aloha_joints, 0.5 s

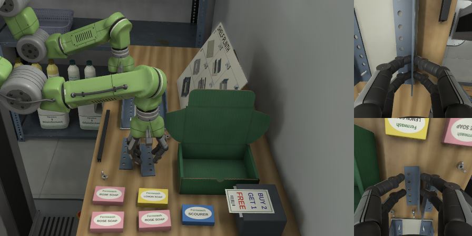R joints 0 -29 77 55 134 129 -52, 455 -198 60, 0 0 -100, -99 -11 0, 29, tips 18 -23 147, 18 22 147, -18 22 147, -18 -22 147. L joints -4 -28 32 109 125 144 130, 360 172 39, 6 -3 -100, -100 -3 -6, 0, tips 18 5 146, 18 -7 147, -18 -7 146, -18 5 146. Torso joints 826. Base. Camera 467 -964 791, 7 79 -61, 100 -4 6
[-0.073, -0.484, 0.566, 1.909, 2.175, 2.506, 2.261, 0.00, 0.018, 0.005, 0.146, 0.018, -0.007, 0.147, -0.018, -0.007, 0.146, -0.018, 0.005, 0.146, 0.002, -0.506, 1.341, 0.962, 2.338, 2.248, -0.914, 0.23, 0.018, -0.023, 0.147, 0.018, 0.022, 0.147, -0.018, 0.022, 0.147, -0.018, -0.022, 0.147, 0.826, 0.000, 0.000, 0.000]

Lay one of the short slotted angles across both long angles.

[-0.068, -0.484, 0.565, 1.910, 2.182, 2.506, 2.259, 0.00, 0.018, -0.021, 0.128, 0.018, 0.033, 0.117, -0.018, 0.030, 0.119, -0.018, -0.031, 0.120, -0.008, -0.503, 1.299, 0.975, 2.361, 2.210, -0.872, 0.23, 0.018, -0.022, 0.147, 0.018, 0.023, 0.147, -0.018, 0.023, 0.147, -0.018, -0.023, 0.147, 0.826, 0.000, 0.000, 0.000]
